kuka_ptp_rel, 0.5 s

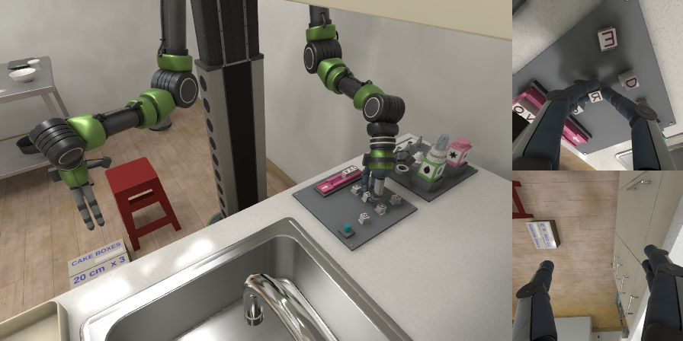R joints 61 8 91 -38 -111 -73, 230 -618 67, 3 -6 -100, 100 6 2, 126, tips 0 -75 146, 12 74 147, -12 74 147. L joints -15 12 78 17 -54 152, 581 54 25, 0 0 -100, 79 -61 0, 9, tips 0 14 146, 12 -6 147, -12 -18 147. Torso joints 816. Base. Camera 927 -511 589, -68 39 -62, 53 85 -4

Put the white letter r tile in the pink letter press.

L: PTP_REL {A1 0.00, A2 0.00, A3 0.35, A4 -0.07, A5 -0.34, A6 0.13}
L: GRIP(0.0)
L: SET_thumb({thumb_x 0.0, thumb_y -7.3, thumb_z -3.5})
L: SET_index({index_x 0.0, index_y 2.7, index_z -2.9})
L: SET_middle({middle_x 0.0, middle_y 8.9, middle_z -2.6})
